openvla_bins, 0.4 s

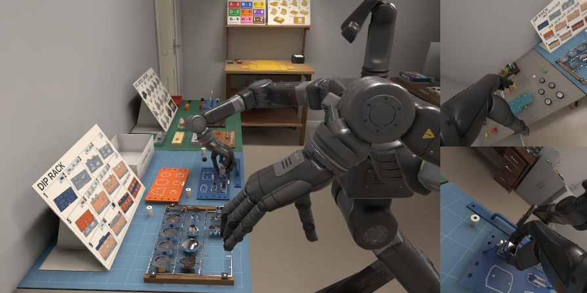R 11 89 1369, 0 91 42, 100 2 -3, 24, tips 15 27 124, 24 65 125, 7 65 125, -10 43 56, -22 42 51. L 73 125 490, -1 91 42, 100 2 -3, 96, tips 15 12 123, 21 -106 124, 4 -106 125, -13 -107 122, -28 -104 102. Base. Camera 687, 0 -91 -42

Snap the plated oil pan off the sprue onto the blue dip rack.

128 130 129 128 128 128 23 128 128 128 128 128 128 128 128 128 128 128 128 128 128 128 128 128 128 128 128 128 255 128 128 128 128 128 128 128 128 128 128 128 128 128 128 128 128 128 128
